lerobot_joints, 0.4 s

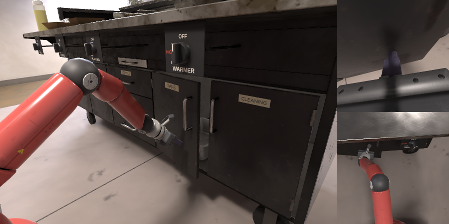R joints 89 49 11 92 -115 24 -55, 100 -715 383, -18 -75 -64, -97 23 0, 0. Torso joints 107. Camera -478 -108 863, 68 -64 -36, -69 -72 -4
{"j1.pos": 89.0, "j2.pos": 48.5, "j3.pos": 10.5, "j4.pos": 92.4, "j5.pos": -115.3, "j6.pos": 24.0, "j7.pos": -54.9, "grip.pos": 0, "t1.pos": 107.4}

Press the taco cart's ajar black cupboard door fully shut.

{"j1.pos": 91.3, "j2.pos": 52.3, "j3.pos": 10.9, "j4.pos": 84.6, "j5.pos": -117.8, "j6.pos": 17.9, "j7.pos": -59.5, "grip.pos": 0, "t1.pos": 107.0}
